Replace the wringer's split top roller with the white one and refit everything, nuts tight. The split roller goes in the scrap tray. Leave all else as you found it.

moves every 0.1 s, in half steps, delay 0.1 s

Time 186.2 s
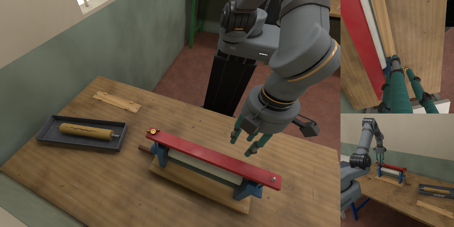C553 R558614307502600500482500598046e559514360

R583526486499464498500
R583532486500464500500
R585538485498464501500
R582548484497464499500
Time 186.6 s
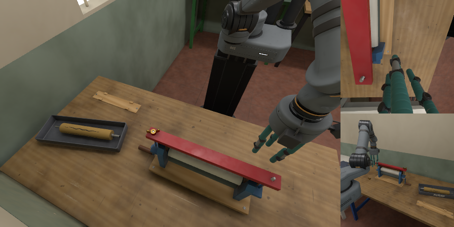C553 R576620304502600500456501590046e569517356

R578558486497466499500
R569572489499472498500
R558584490499476498500
R541588492497482499500
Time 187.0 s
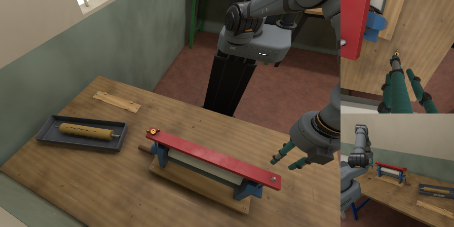C553 R594633302502600500435501576046e580526349

R524588494497490499500
R512572496
R504552498
R499528498
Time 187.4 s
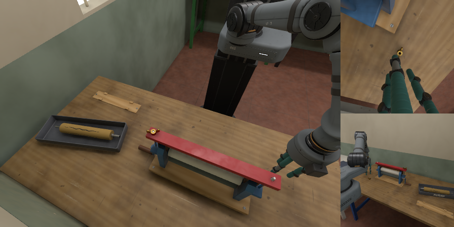C553 R600651300502600500428501570046e586538342

R498508501
hold
R500500500500500500500
R500500500
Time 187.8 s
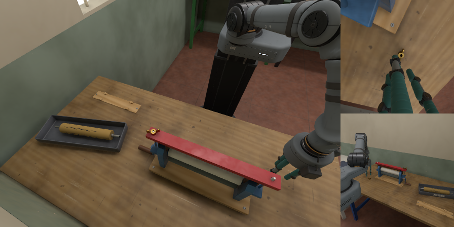C553 R600655300503600500428502570046e586540342

R500500500500500500493
R495510503
R488524506501498502500
R486538507
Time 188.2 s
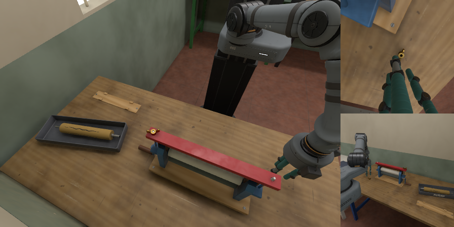C553 R600656301503600500428502570040e586541341

R489546506499498503500
R495542503
R501530502500500500461
R500518500
